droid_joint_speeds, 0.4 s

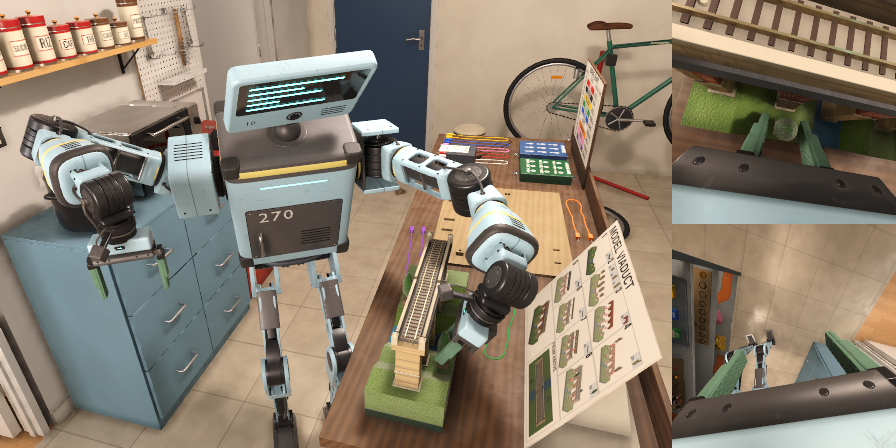R joints 8 122 26 116 119 -81 36, 411 -369 216, 0 0 -100, 0 -100 0, 110. L joints 122 27 -109 47 134 -89 -106, 615 219 85, -27 -43 -86, -85 53 0, 40. Torso joints 407. Base. Camera 1299 -121 788, -86 17 -48, 22 97 -5

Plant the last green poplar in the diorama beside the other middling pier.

[0.00, 0.00, 0.00, 0.00, 0.00, 0.00, 0.00, 0.00, 0.07, -0.06, 0.07, -0.28, -0.02, -0.26, -0.09, 0.64, 0.000, 0.000, 0.000, 0.000]
